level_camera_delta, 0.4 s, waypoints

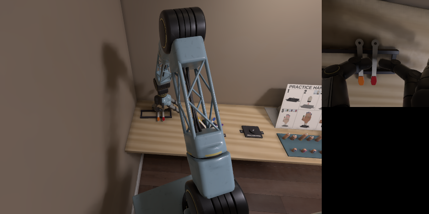R 19 841 734, 5 100 8, 100 -5 1, 13, tips 0 -19 158, 30 125 157, 0 17 161, -30 125 157. Camera 869, 0 74 68, 100 0 0

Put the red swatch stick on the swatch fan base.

R499508501500500500501t500500500i500500500m500500500r500500500
